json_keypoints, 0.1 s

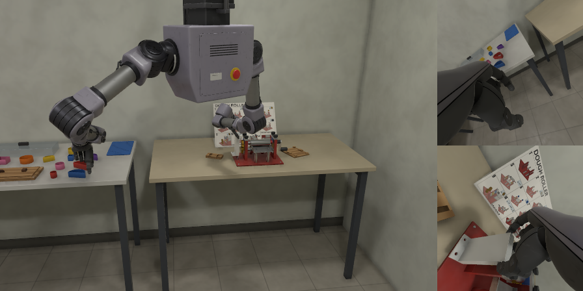R 438 -520 165, -24 -42 -87, 80 -60 7, 35, tips 14 12 124, 23 78 126, 5 45 63, -12 42 56, -28 40 51. L 319 385 232, 0 0 -100, -94 34 0, 32, tips 15 -14 124, 23 -79 126, 5 -44 74, -11 -40 66, -27 -37 59. Base. Camera -1089 801 822, 74 -58 -34, -61 -79 0
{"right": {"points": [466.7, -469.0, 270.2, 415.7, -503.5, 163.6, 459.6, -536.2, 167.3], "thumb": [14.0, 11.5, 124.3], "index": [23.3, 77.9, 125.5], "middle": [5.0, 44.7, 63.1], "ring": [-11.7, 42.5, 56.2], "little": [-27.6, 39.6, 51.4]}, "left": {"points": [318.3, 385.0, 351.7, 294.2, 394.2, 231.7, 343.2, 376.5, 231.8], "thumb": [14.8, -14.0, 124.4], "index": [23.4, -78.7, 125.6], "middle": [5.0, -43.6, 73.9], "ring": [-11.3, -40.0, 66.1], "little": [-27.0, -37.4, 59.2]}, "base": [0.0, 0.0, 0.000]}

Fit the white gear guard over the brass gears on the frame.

{"right": {"points": [457.4, -486.6, 266.0, 412.2, -525.5, 160.0, 443.6, -549.3, 162.7], "thumb": [17.3, 33.9, 121.4], "index": [21.3, 56.6, 121.3], "middle": [5.0, 44.7, 63.0], "ring": [-11.6, 42.5, 56.1], "little": [-27.2, 38.9, 51.6]}, "left": {"points": [318.0, 385.0, 351.7, 293.7, 394.3, 231.6, 342.7, 376.5, 231.7], "thumb": [15.0, -13.4, 124.4], "index": [23.8, -78.7, 125.7], "middle": [5.0, -43.7, 73.6], "ring": [-11.4, -39.7, 65.8], "little": [-27.3, -37.3, 59.3]}, "base": [-0.1, 0.0, 0.000]}
